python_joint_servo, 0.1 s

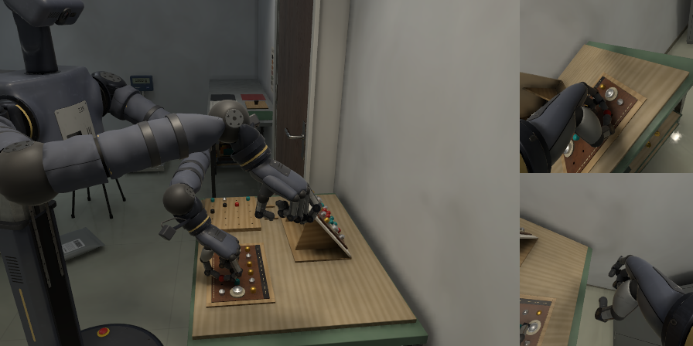R joints 92 37 -83 75 -114 70 -140, 701 -220 254, 0 0 -100, 100 0 0, 28, tips 16 17 107, 16 77 108, 6 43 74, -10 40 66, -21 39 59. L joints 65 -2 -88 77 28 -80 81, 542 -130 28, 0 0 -100, -100 5 0, 3, tips 18 -34 106, 19 -58 108, 6 -45 63, -10 -43 56, -22 -42 51. Torso joints 737. Base. Camera 782 -857 625, -19 90 -39, 98 21 1
right.servo_j([1.610, 0.651, -1.440, 1.317, -1.984, 1.225, -2.438])
right.gripper.move(0.028)
right.move_thumb(0.016, 0.017, 0.107)
right.move_index(0.016, 0.077, 0.108)
right.move_middle(0.006, 0.043, 0.074)
right.move_ring(-0.010, 0.040, 0.066)
right.move_little(-0.021, 0.039, 0.059)
left.servo_j([1.126, -0.043, -1.541, 1.351, 0.485, -1.400, 1.418])
left.gripper.move(0.003)
left.move_thumb(0.018, -0.034, 0.106)
left.move_index(0.019, -0.058, 0.108)
left.move_middle(0.006, -0.045, 0.063)
left.move_ring(-0.010, -0.043, 0.056)
left.move_little(-0.022, -0.042, 0.051)
torso.move(0.737)
base.move(0.000, 0.000, 0.000)

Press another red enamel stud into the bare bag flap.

right.move_thumb(0.016, 0.017, 0.106)
right.move_little(-0.021, 0.039, 0.058)
left.servo_j([1.125, -0.044, -1.541, 1.349, 0.484, -1.398, 1.417])
left.gripper.move(0.000)
left.move_thumb(0.019, -0.042, 0.102)
left.move_index(0.020, -0.049, 0.103)
left.move_middle(0.006, -0.044, 0.063)
left.move_ring(-0.010, -0.044, 0.056)
left.move_little(-0.021, -0.041, 0.052)
